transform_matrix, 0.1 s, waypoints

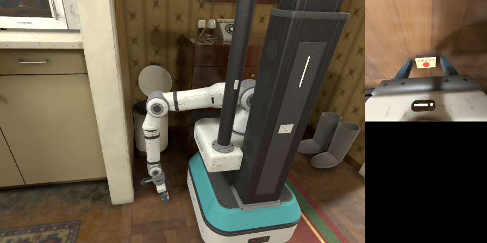R 131 362 15, 1 -25 -97, 100 5 0, 75. Camera -738 451 1010, 85 -17 -50, -17 -98 4
matrix: -0.053 0.999 0.012 0.131 0.967 0.055 -0.249 0.362 -0.249 -0.001 -0.969 0.015; gripper: 0.075

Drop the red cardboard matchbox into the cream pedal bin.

matrix: -0.053 0.999 0.012 0.131 0.967 0.054 -0.249 0.362 -0.249 -0.002 -0.969 0.015; gripper: 0.045
